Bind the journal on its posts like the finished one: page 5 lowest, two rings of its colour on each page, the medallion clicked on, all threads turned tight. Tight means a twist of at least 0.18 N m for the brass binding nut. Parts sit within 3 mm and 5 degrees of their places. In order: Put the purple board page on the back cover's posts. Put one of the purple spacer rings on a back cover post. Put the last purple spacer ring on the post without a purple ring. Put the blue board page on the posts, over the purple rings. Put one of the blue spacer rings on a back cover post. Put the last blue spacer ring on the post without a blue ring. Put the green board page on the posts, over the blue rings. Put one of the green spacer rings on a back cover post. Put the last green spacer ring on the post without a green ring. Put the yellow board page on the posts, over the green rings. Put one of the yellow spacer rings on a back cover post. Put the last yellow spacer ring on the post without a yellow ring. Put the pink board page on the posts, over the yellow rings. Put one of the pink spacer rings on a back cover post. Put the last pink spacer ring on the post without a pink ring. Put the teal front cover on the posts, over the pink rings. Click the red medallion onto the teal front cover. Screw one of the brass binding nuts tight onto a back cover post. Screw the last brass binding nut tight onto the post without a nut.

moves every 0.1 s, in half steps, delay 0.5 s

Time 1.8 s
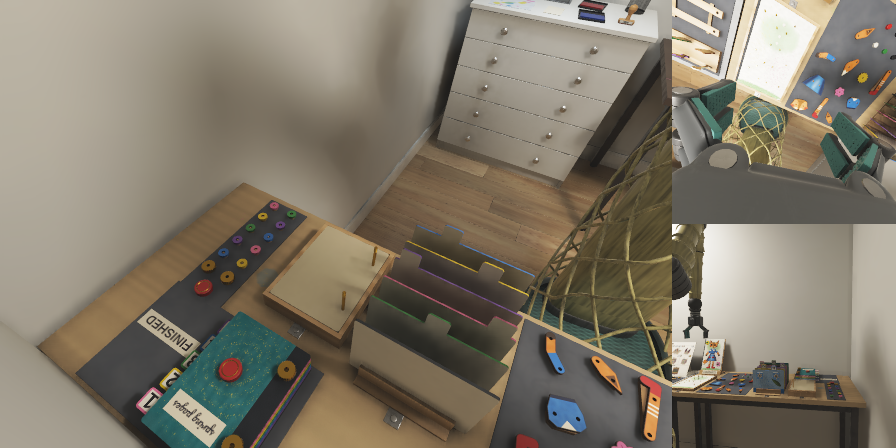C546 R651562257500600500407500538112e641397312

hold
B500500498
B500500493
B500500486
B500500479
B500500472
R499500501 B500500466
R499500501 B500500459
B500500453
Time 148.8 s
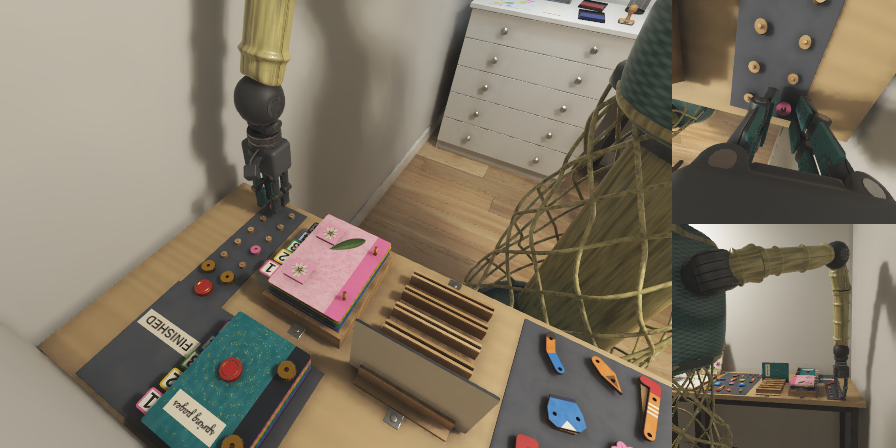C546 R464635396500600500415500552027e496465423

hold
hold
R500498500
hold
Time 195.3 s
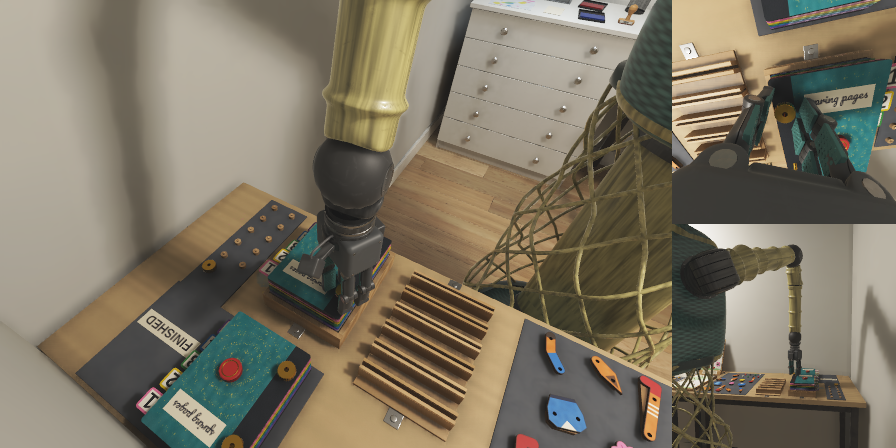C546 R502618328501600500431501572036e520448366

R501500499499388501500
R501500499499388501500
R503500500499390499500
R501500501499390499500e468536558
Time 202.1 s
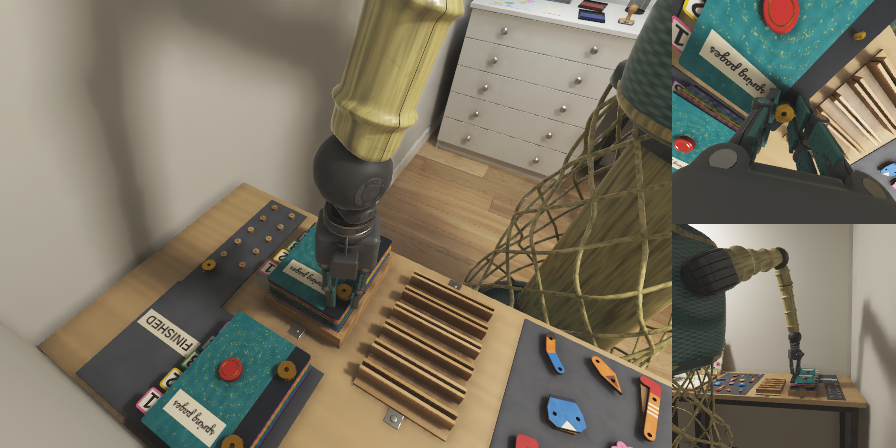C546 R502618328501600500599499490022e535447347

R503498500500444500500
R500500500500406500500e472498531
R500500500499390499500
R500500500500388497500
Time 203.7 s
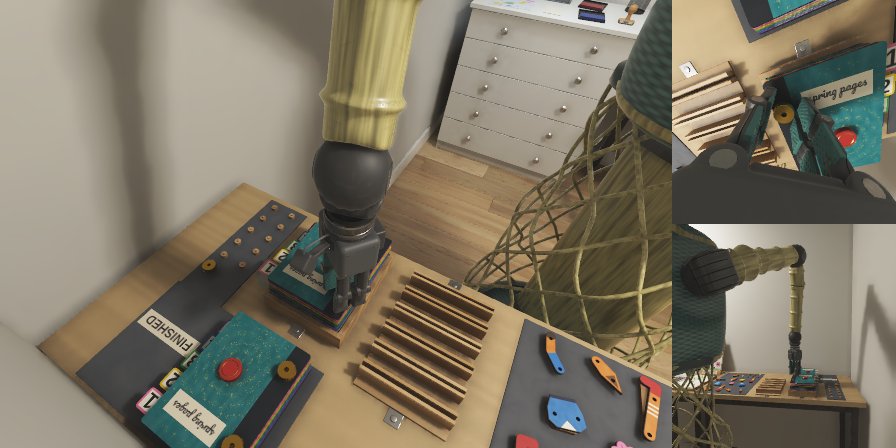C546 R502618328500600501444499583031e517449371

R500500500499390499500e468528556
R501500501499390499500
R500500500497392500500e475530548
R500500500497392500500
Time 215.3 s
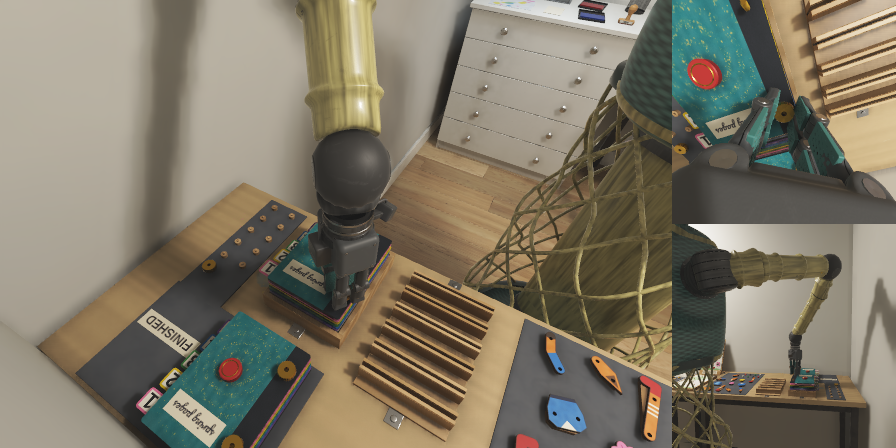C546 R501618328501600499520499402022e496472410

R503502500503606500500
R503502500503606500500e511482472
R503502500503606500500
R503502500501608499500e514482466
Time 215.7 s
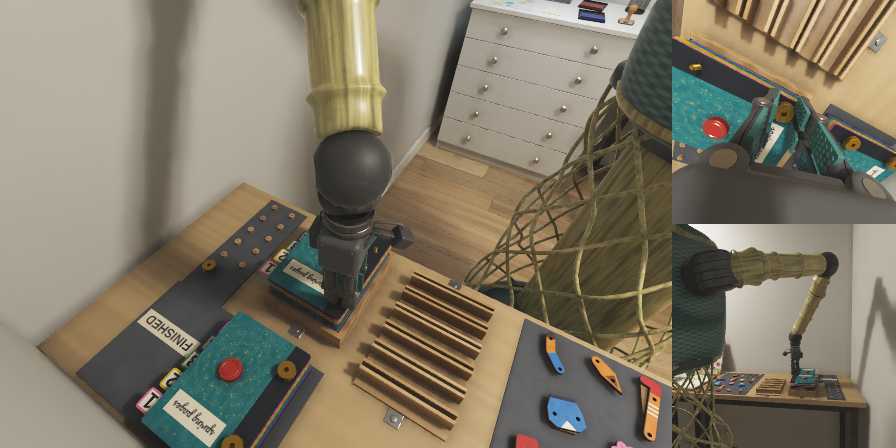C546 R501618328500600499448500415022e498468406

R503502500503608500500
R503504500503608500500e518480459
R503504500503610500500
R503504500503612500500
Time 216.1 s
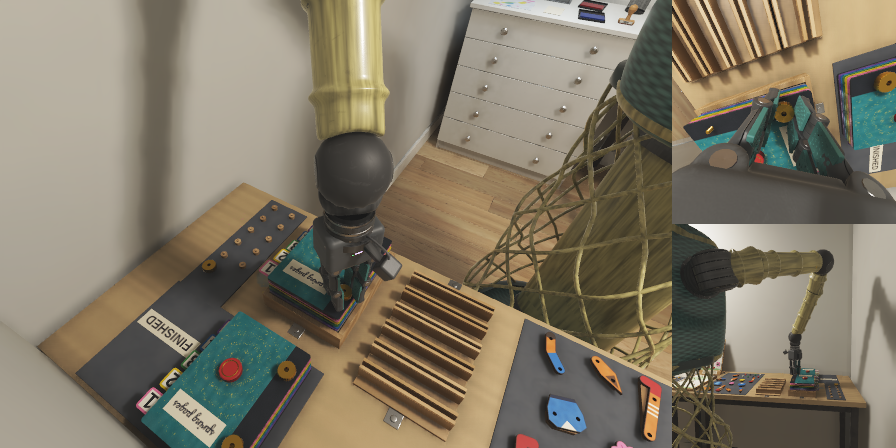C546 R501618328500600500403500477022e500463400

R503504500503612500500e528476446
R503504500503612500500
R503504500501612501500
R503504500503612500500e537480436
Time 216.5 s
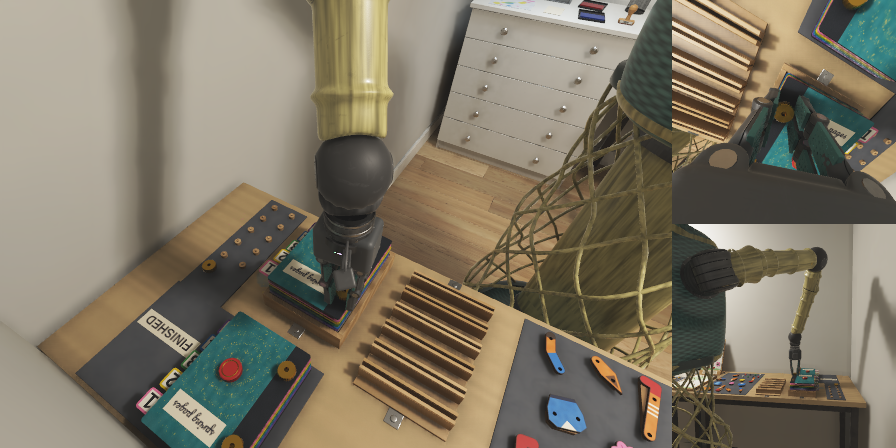C546 R502618328500600500416500555022e504458391

R503504500503612500500e536484443
R503504500503612500500
R503504500503612500500e538488444
R501504499503612500500
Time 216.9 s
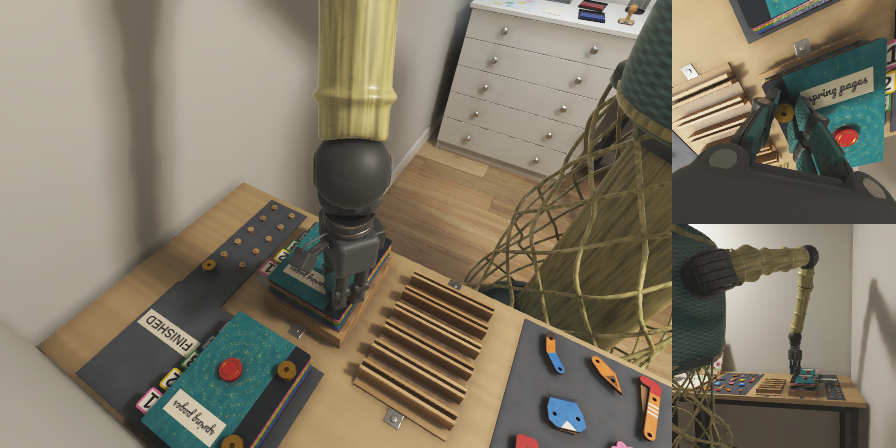C546 R502618328501600500485501599022e511452379

R501504499503610500500
R501504499503604500500e531496457
R501504499503596500500
R501504499503580500500
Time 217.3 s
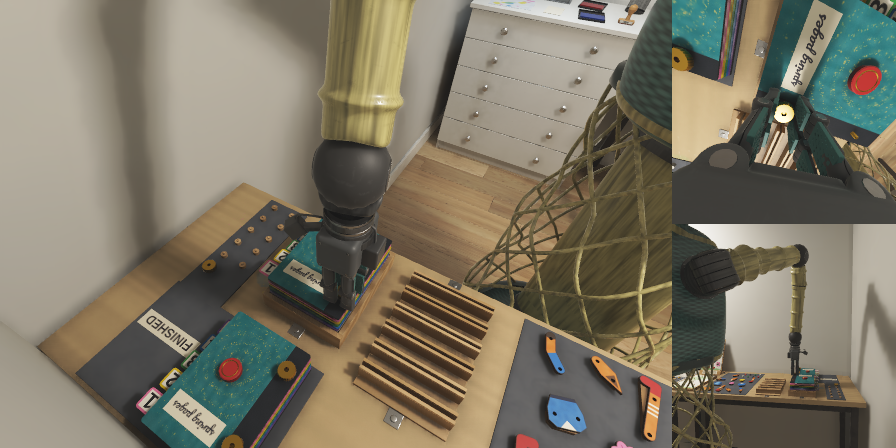C546 R502618328501600499563500578022e519448368

R501504499501546501500
hold
hold
R501504499500498500510
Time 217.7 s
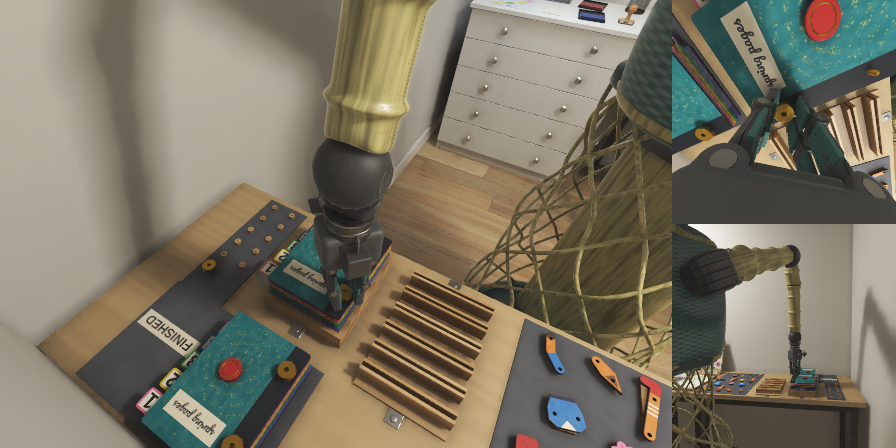C546 R502618328501600500599499511022e525447359

R501504499500498500509
hold
R500500500500500500500
R500498500500498500500
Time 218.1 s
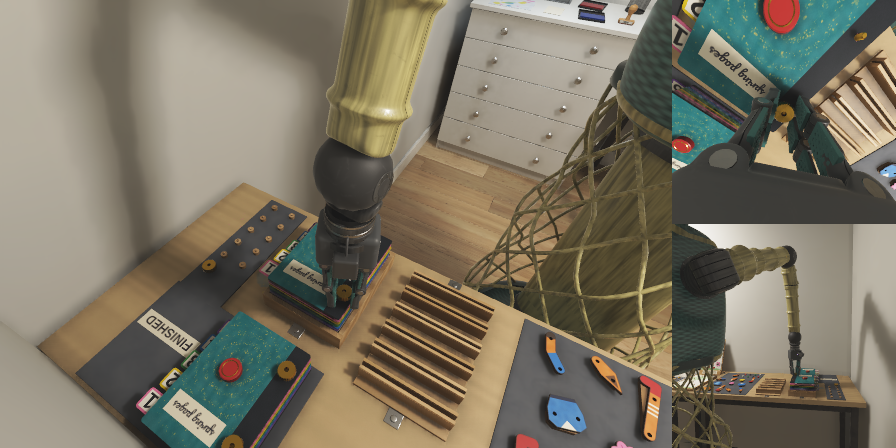C546 R502618328501600500600499490022e527447357

R500498500500466500500
R500500500500422500500
R500500500499396499500
R501500499499390499500e467506543
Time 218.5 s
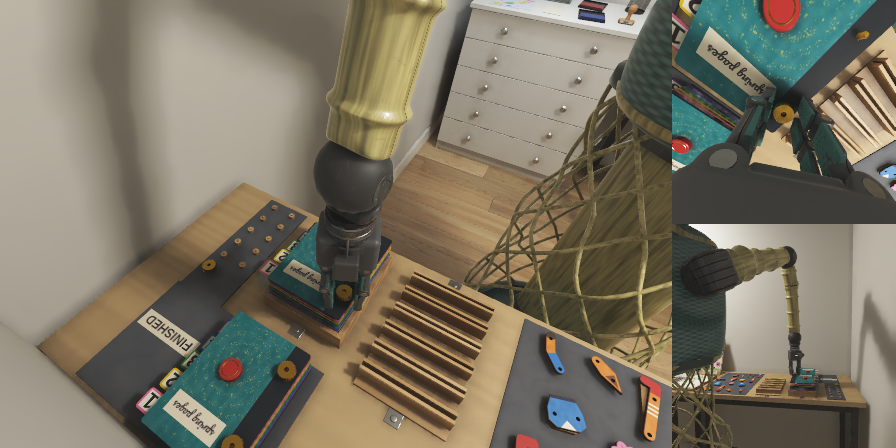C546 R502619328501600500600499491031e527447356

R500500500500388500500
R501500501500388500500
R501500499499390499500e460516556
R500500500499390499500
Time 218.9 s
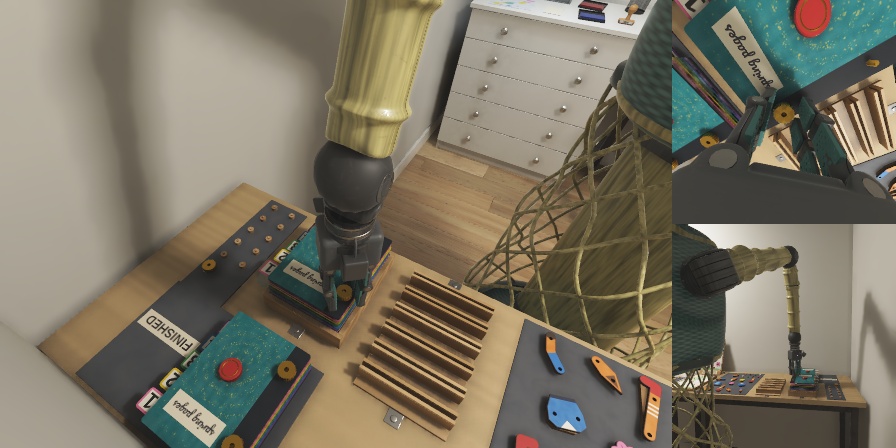C546 R502619328501600500592499538031e524448361

R499500501499390499500
R501500501499388499500e461524563
R503500500500388500500
R501498499500390500500e464528563
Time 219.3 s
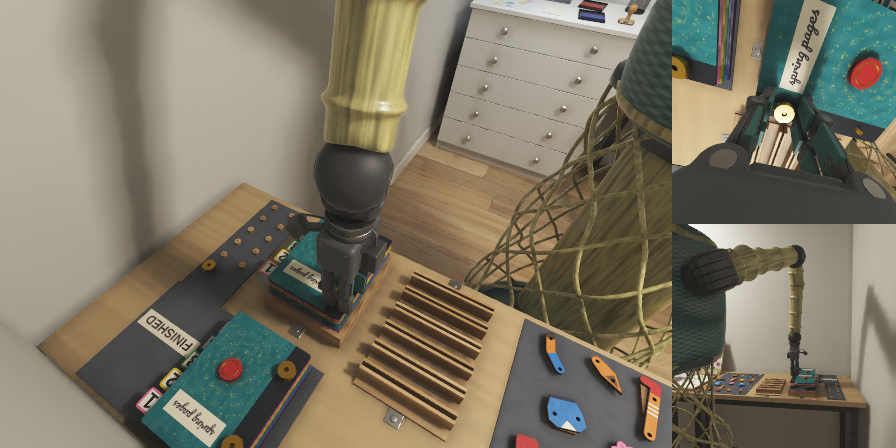C546 R502619328500600501534499594031e517450370

R500498500499390499500
R499500501499390499500
R500500500499390499500e477530547
R501500499499392499500
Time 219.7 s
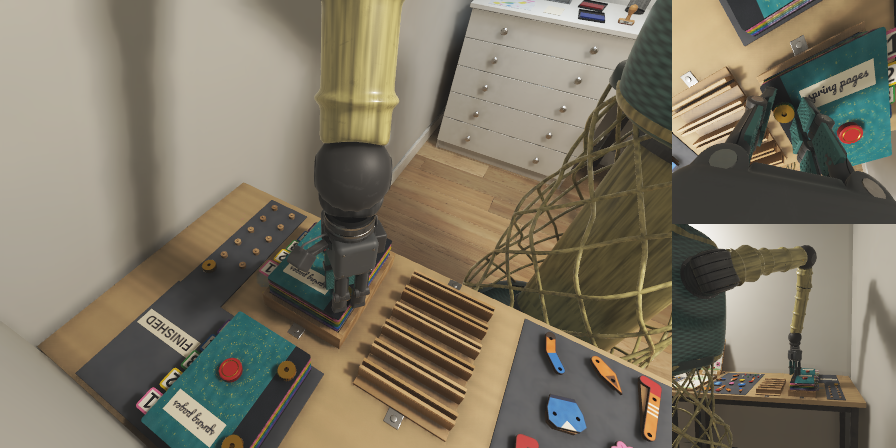C546 R502619328500600500452500588031e509454383

R501500499499394499500e481528540
R500498500499394499500
R500500500497394500500e486524531
R500500500497394500500e488526530
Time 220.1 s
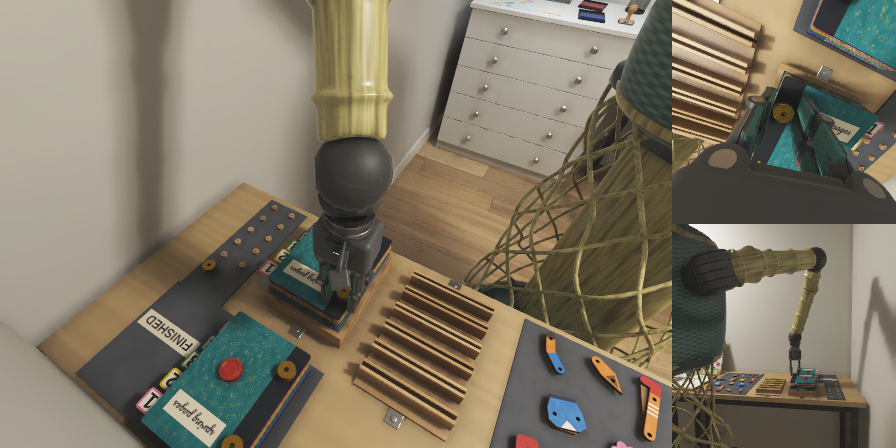C546 R502618328500600500403500525031e503461395

R501500499500394500500e485534538
R501500499500396500500
R499500501499398499500e492518526
R500500500499398499500e493516521
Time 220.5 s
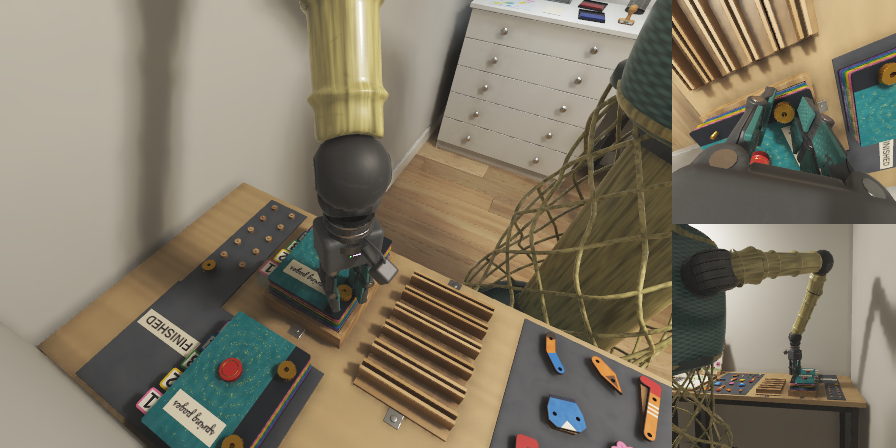C546 R502618328501600500414501448031e499466403

R501500501499398499500
R500498500497398500500e496512513
R500498500497398500500e495516517
R500500500499400499500
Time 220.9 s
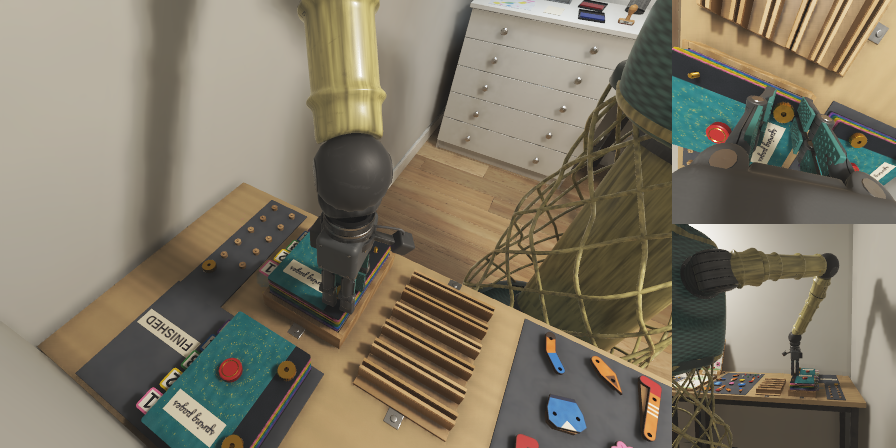C546 R501618328501600500475501403031e497471409

R500500500499400499500e497510509
R501500499500398500500e497510509
R501498499499398501500
R500498500499418499500e499506504
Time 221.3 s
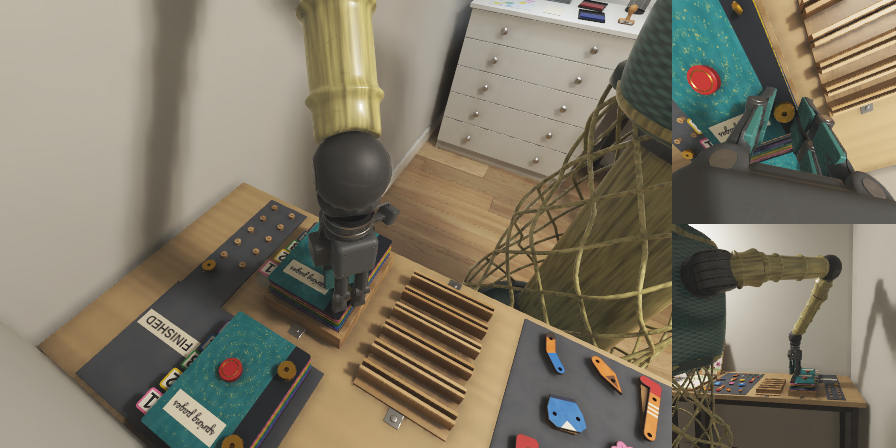C546 R501618328501600500549500413031e496474412

R499498499499458499500
R500500500500488500500
hold
R501500499
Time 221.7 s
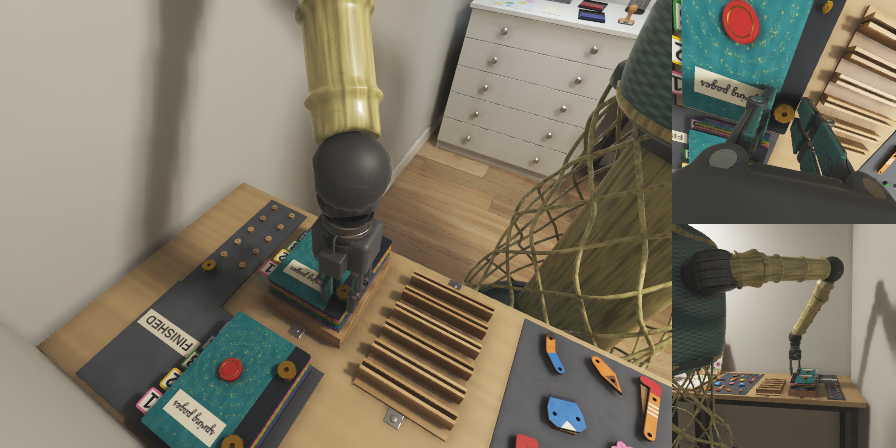C546 R501618328501600501595500470031e495476414

R501500499500500500481
hold
hold
hold
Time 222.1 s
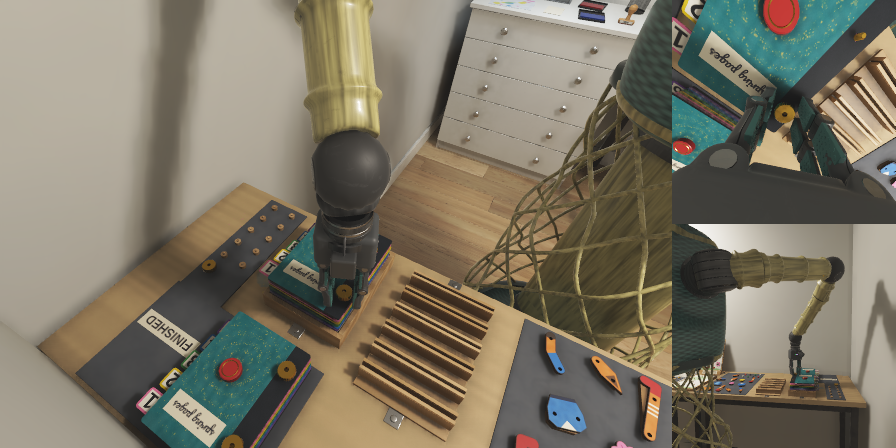C546 R501618328501600501599499489031e495477414

R500500500500520500500e500502500
R500500500500562500500
R500500500501594501500
R500500500501604501500
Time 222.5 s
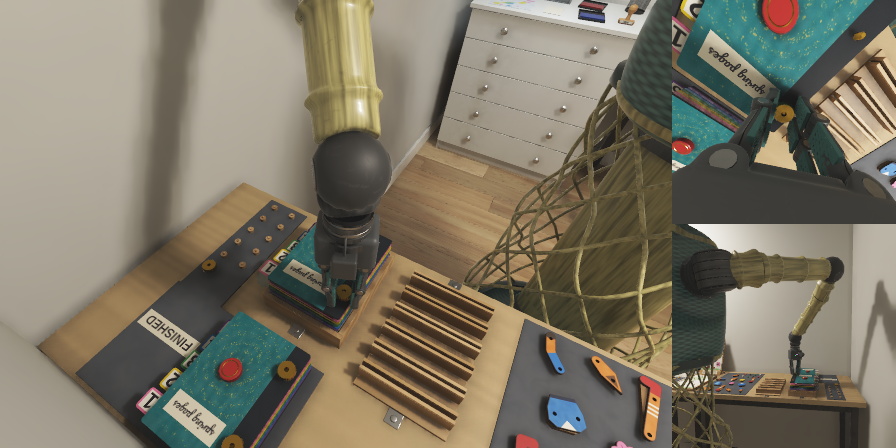C546 R501618328501600501599499489022e495477414

R500500500503606500500
R500500500504606501500e507484476
R500500500504604501500
R500500500503604503500e507484479
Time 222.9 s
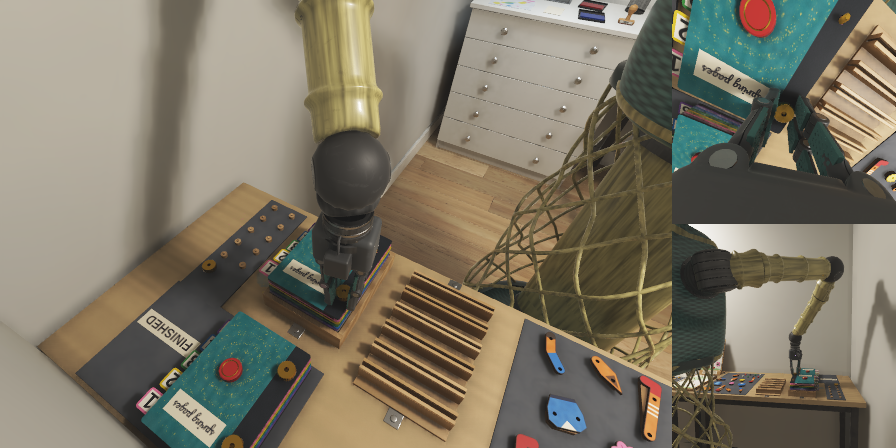C546 R501618328501600500587499451022e495475413

R501500499504606501500
R501502499503606500500e510480473
R503502500503606500500e510482473
R503502500503606500500
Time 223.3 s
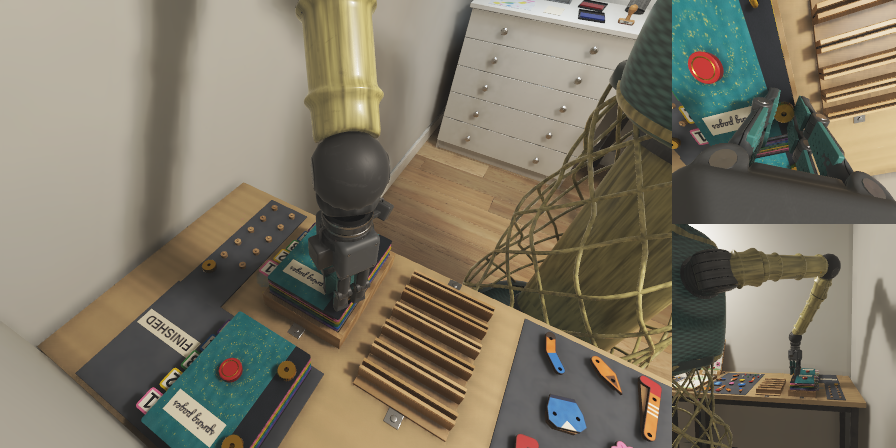C546 R501618328501600500528500404022e497471409

R503502500503606500500e512480467
R503502500504606499500
R503502500504606499500e515480464
R503502500503608500500e517480463
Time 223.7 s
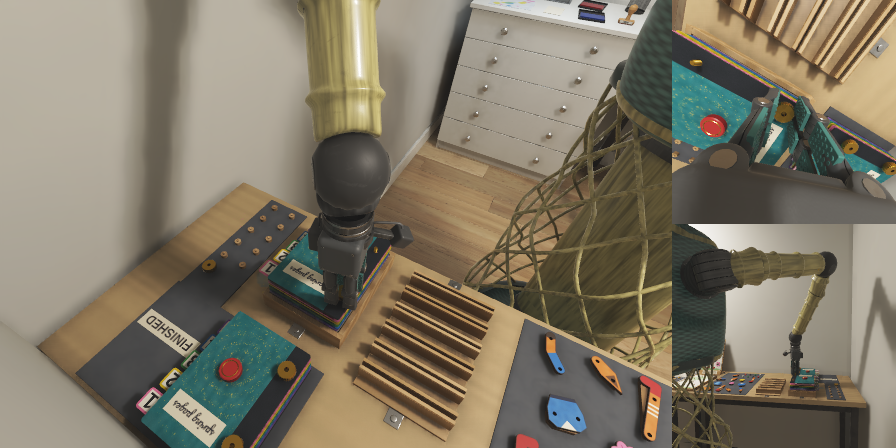C546 R501618328501600499451500413022e498467404

R503502500503610500500
R503502500503610500500
R503502500503610500500e529474442
R503502500503612500500
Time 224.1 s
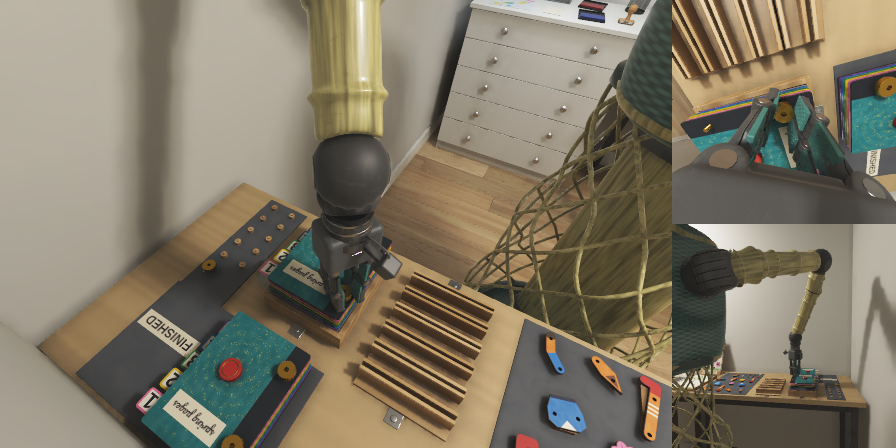C546 R502618328501600500404501473022e502462397

R501502501503612500500
R501502501503612500500e535480442
R503504500504612499500
R501504499503612500500
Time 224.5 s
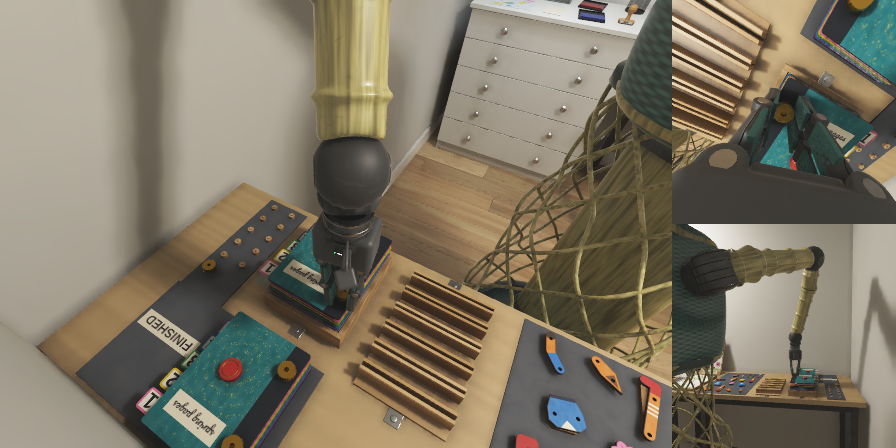C546 R502618328501600499415501552022e507456387

R500504500503614500500
R500502500503614500500e535492447
R500502500503612500500
R500502500501614501500
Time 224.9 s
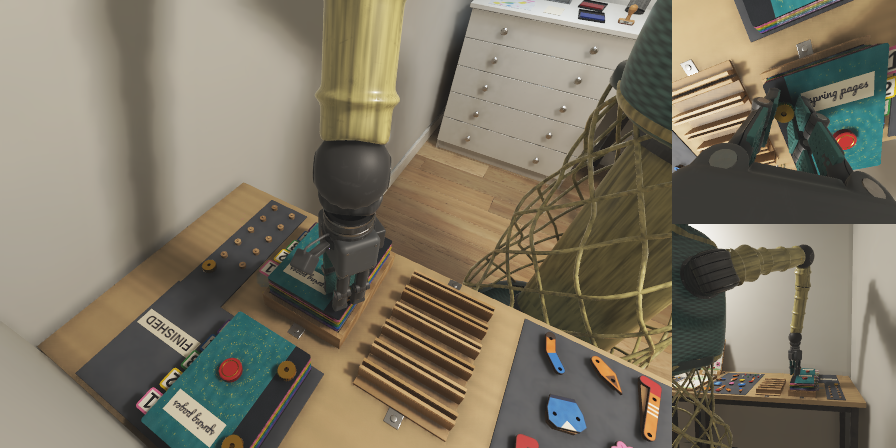C546 R502618328501600500480501598022e514451375

R500502500501614501500e533496454
R503502500503614500500
R503502500503614500500
R503502500503584500500
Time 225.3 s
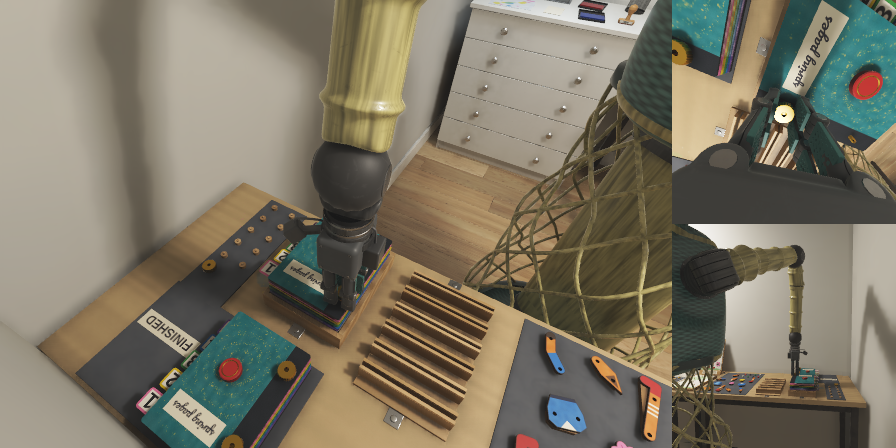C546 R502619328501600500558499581022e521448364

R501502501500538500500
hold
hold
R500502500501548499500e507500493
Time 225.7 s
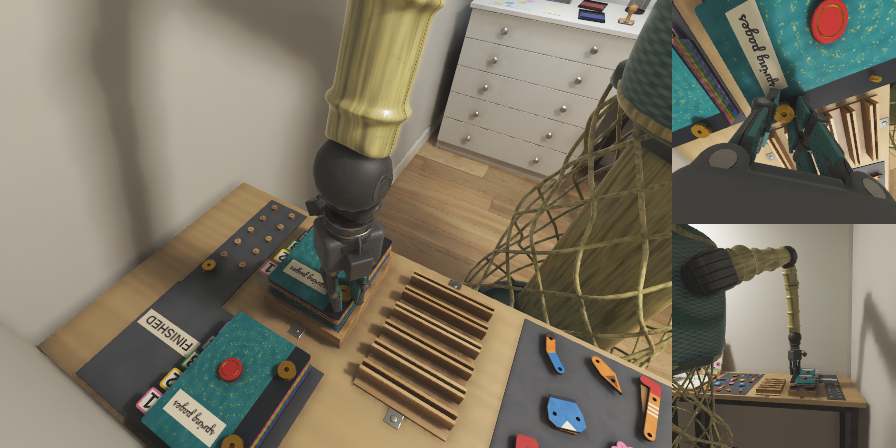C546 R502619328500600500599500513023e529447354

R500502500501586499500
R500502500500566500500
hold
R501502501500506500500
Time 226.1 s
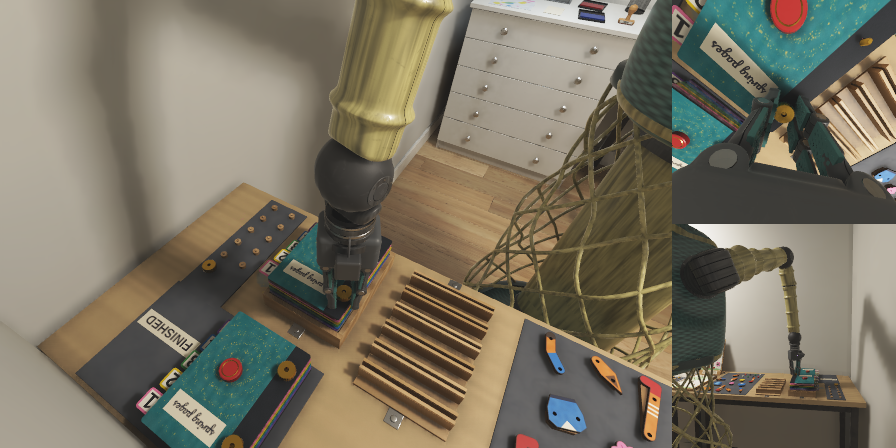C546 R502619328500600500600500496022e530447353

hold
R501502501501500499510
hold
hold
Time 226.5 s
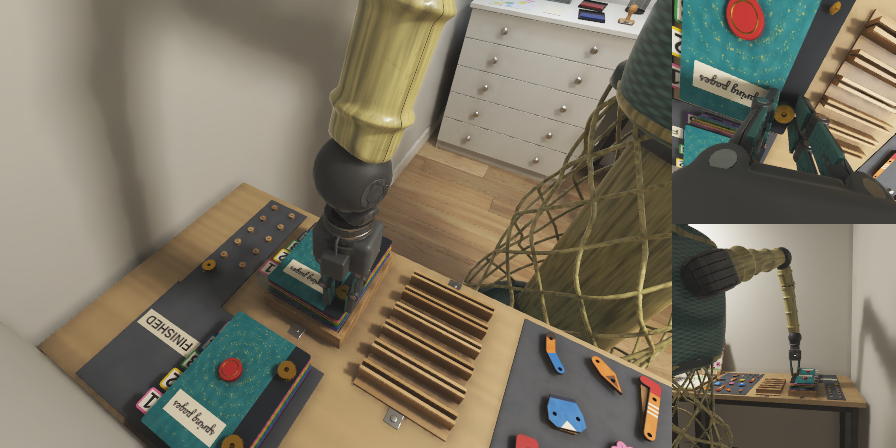C546 R502619328501600500590500457023e532447350

hold
hold
hold
R501478499
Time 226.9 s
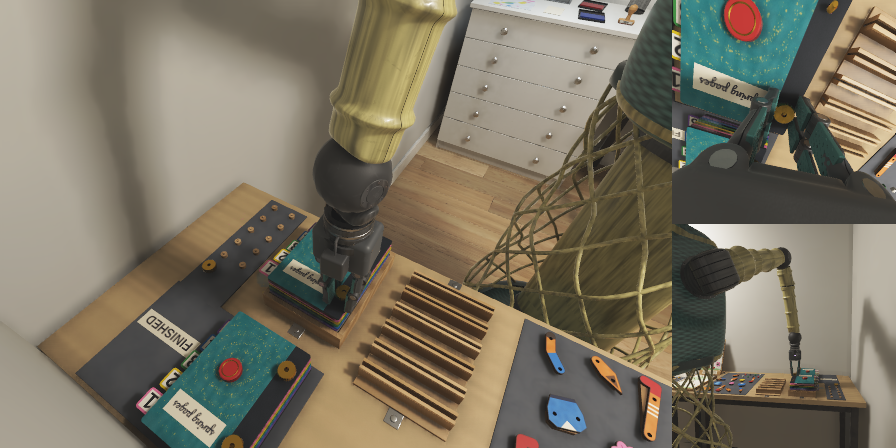C546 R502619328501600501590499456033e533448350

R501460499
R500460500
R501470501500494500500
R500484500500462500500
R499496499499426499500
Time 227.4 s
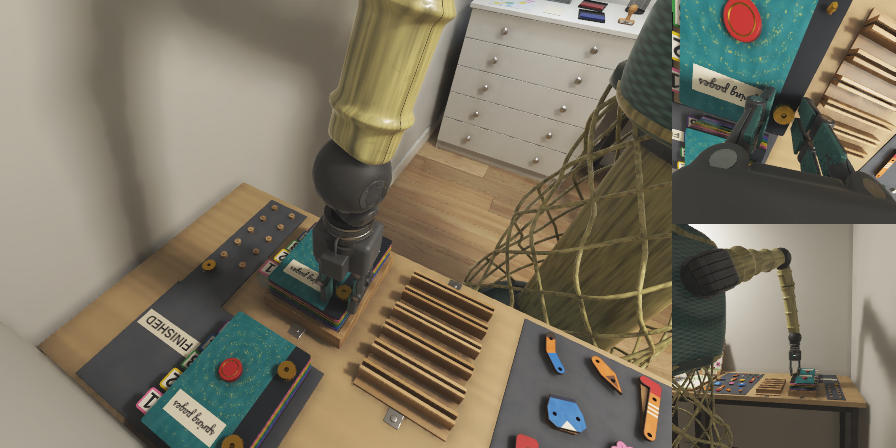C546 R502618328501600501590499456033e533446350

R501502499499410499500e468502536
R500500500500406500500
R500498500500406500500
R501500499499408499500
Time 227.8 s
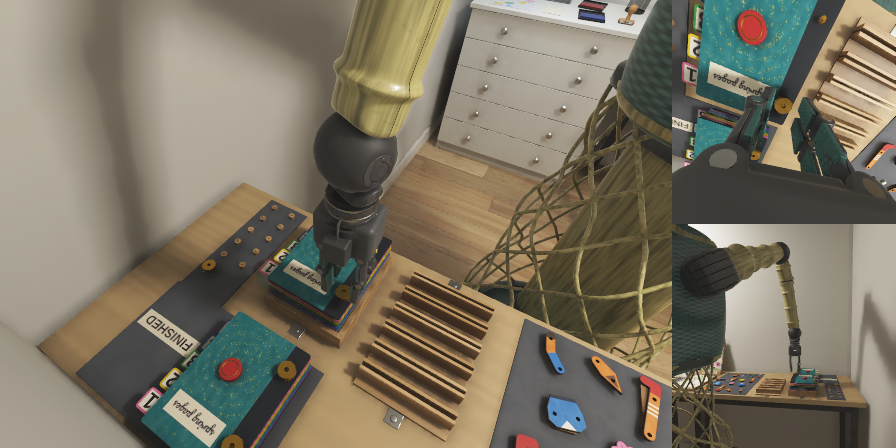C546 R502611328500600501594500467033e535440352

R503500500499408499500e467506543
R501500501499408499500
R500500500499408499500
R497502500500412500507
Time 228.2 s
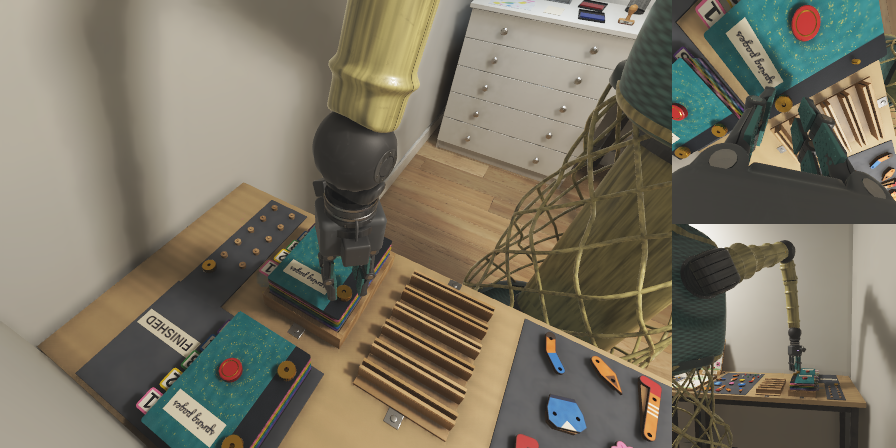C546 R502611328500600501594499535033e529440359

R477502509500432500500
R455502518500454500500e456520563
R441502523499464499500e451524573
R440504528499464499500e456526568
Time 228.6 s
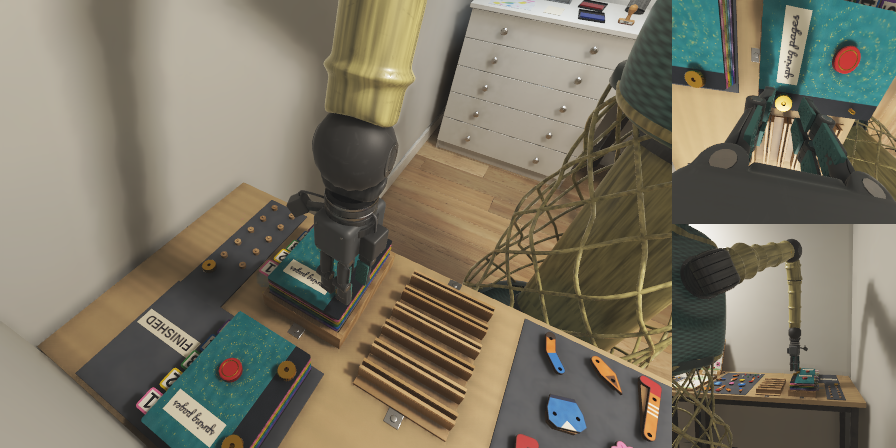C546 R502611328501600500550499587033e522442368

R439502525500464500500e460526567
R438502523499464501500e463530564
R439504525499464501500e467530563
R437502525499464501500
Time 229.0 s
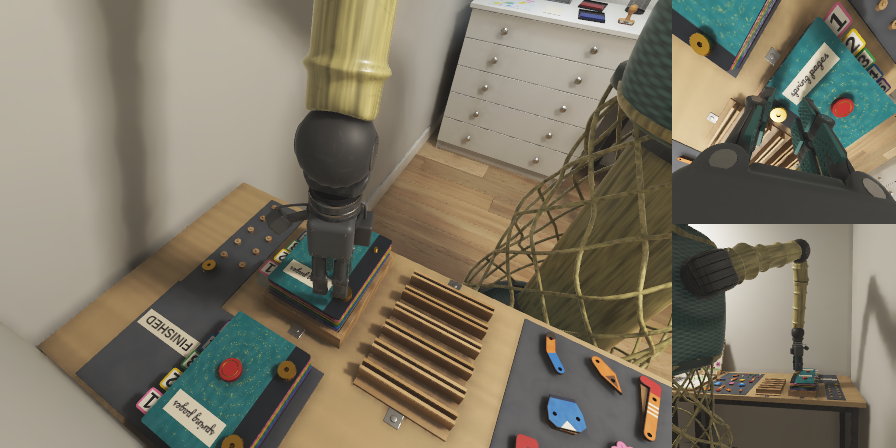C546 R494612331501600500511499599039e514446379

R438504526500464500500
R439504522500464500500
R439504522500462500500
R439508522499462501500
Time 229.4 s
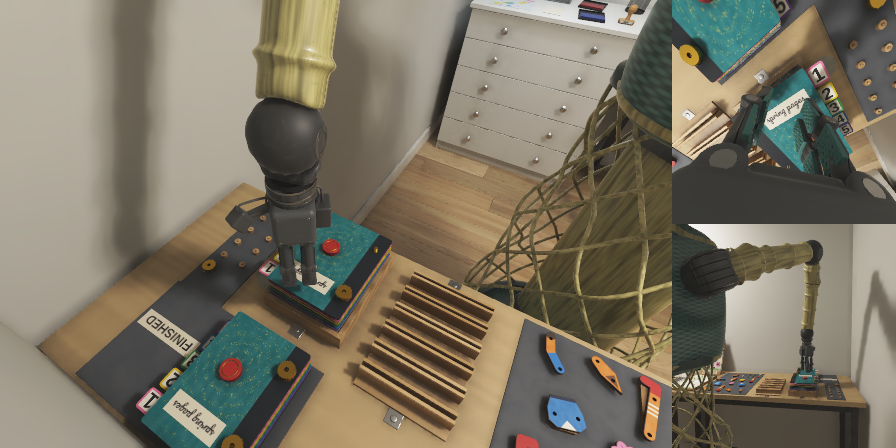C546 R480612337501600500483500599040e506452394

R437514525499464501500
R438522526499464501500
R437528525499464501500e482556541
R439530522499464501500e483560537
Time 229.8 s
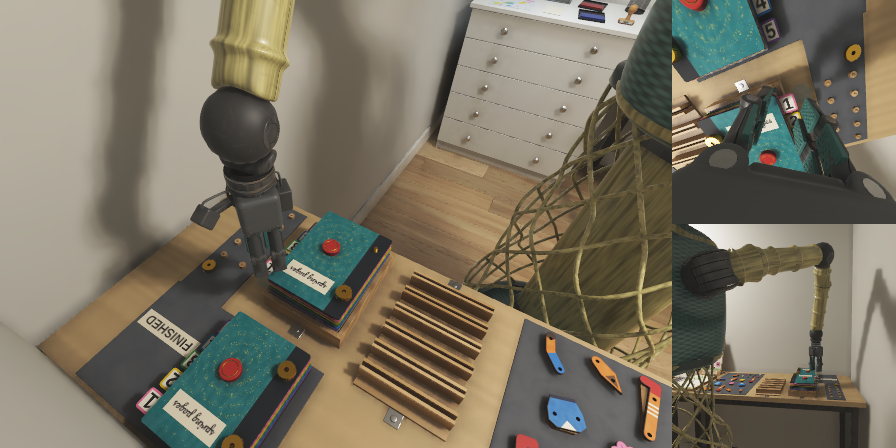C546 R467613342501600500457500590040e500460406

R439530525500464500500e488558530
R441526523501464501500e490554521
R452522518500472503500
R466514512499480501500
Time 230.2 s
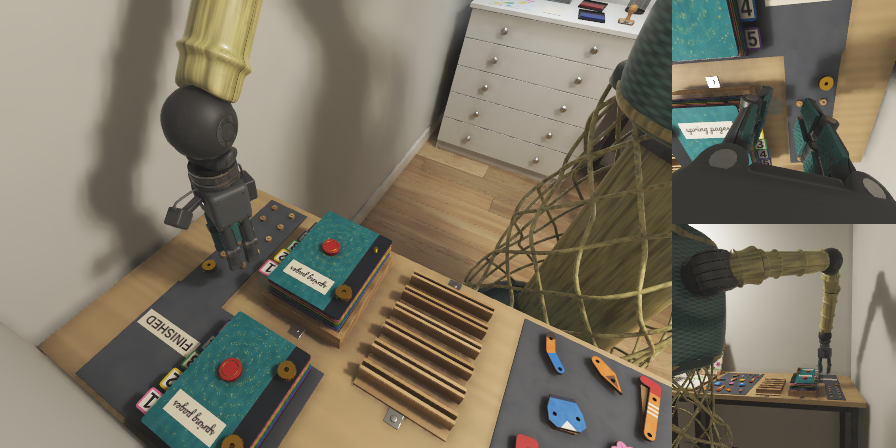C546 R453617347501600500434501575040e496470416

R485508507499490501500
R497502500
hold
hold
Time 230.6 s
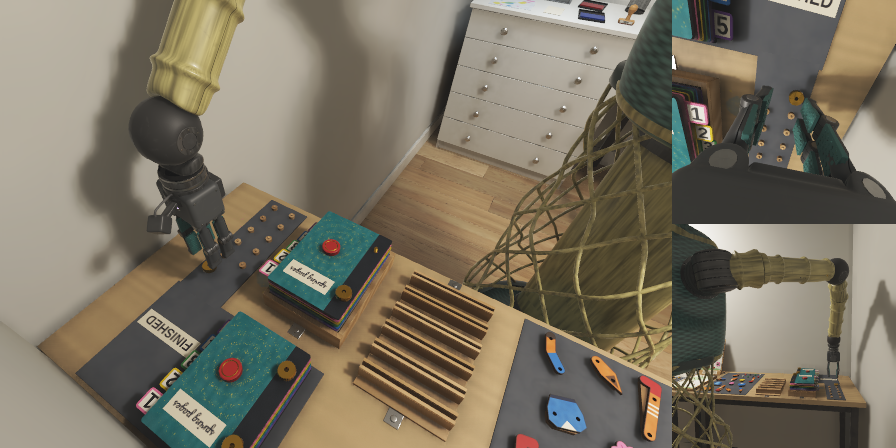C546 R441623352501600500417500556040e494482421

hold
hold
R500520500500500500493
R500540500
